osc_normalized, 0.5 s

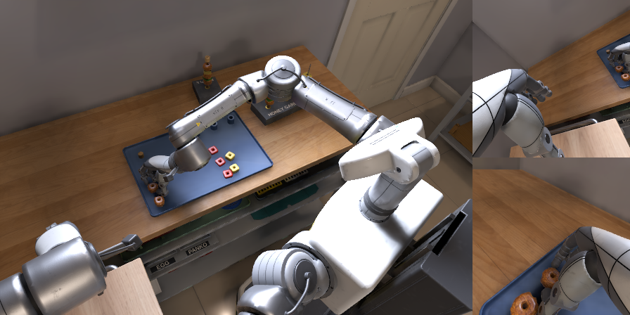R 585 242 15, -5 34 -94, 99 13 0, 22, tips 15 24 122, 17 77 124, 7 47 80, -11 43 71. L 359 505 324, 0 0 -100, -100 0 0, 104, tips 9 10 133, 25 -112 135, 6 -113 135, -11 -113 131. Camera 33 485 967, 39 -45 -80, -69 -72 6

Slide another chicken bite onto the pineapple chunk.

[0.003, -0.007, 0.003, 0.000, 0.000, 0.000, 0.58, 0.000, 0.000, 0.000, 0.000, 0.000, 0.000, 0.000, 0.000, 0.000, 0.000, 0.000, 0.000, -0.001, 0.000, 0.000, 0.000, 0.000, 0.000, -1.00, 0.000, 0.000, 0.000, 0.000, 0.000, 0.000, 0.000, 0.000, 0.000, 0.000, 0.000, 0.000]
